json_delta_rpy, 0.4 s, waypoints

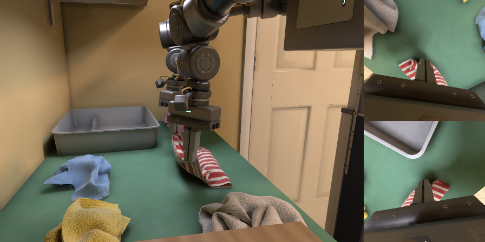R 509 -127 82, 7 1 -100, -70 -71 -5, 2. L 506 113 81, 7 0 -100, 71 -70 5, 2. Base. Camera 623 668 301, -17 -96 -24, -99 17 0

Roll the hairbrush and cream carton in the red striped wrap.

{"right": {"position": {"x": -33.7, "y": -0.2, "z": 12.6}, "rotation": {"roll": 0.0, "pitch": -4.4, "yaw": -0.1}, "grip": 0.06}, "left": {"position": {"x": -33.9, "y": 0.0, "z": 13.3}, "rotation": {"roll": 0.1, "pitch": -4.2, "yaw": 0.0}, "grip": 0.05}, "base": {"forward": 0.1, "left": 0.0, "turn_left": 0.0}}
